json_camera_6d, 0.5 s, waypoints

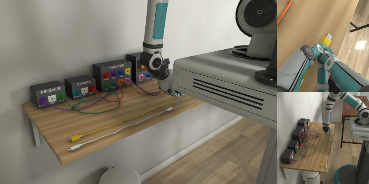R 185 1 978, 54 50 68, 41 54 -73, 2, tips 0 -7 149, 1 2 147, 3 10 152, -6 8 149, -10 -5 148. Base. Camera 1336, 1 -93 -38
{"arm": {"position": [0.185, 0.001, 0.978], "rotation": [0.730, -0.677, -0.089, 0.414, 0.542, -0.731], "gripper": 0.002, "thumb": [0.000, -0.007, 0.149], "index": [0.001, 0.002, 0.147], "middle": [0.003, 0.010, 0.152], "ring": [-0.006, 0.008, 0.149], "little": [-0.010, -0.005, 0.148]}, "base": [0.000, 0.000, 0.000]}

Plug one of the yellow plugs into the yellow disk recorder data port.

{"arm": {"position": [0.208, -0.019, 0.994], "rotation": [0.725, -0.687, -0.056, 0.449, 0.532, -0.718], "gripper": 0.055, "thumb": [0.000, 0.027, 0.123], "index": [-0.040, 0.013, 0.109], "middle": [-0.025, -0.035, 0.106], "ring": [0.022, -0.029, 0.109], "little": [0.030, 0.011, 0.110]}, "base": [0.000, 0.000, 0.000]}
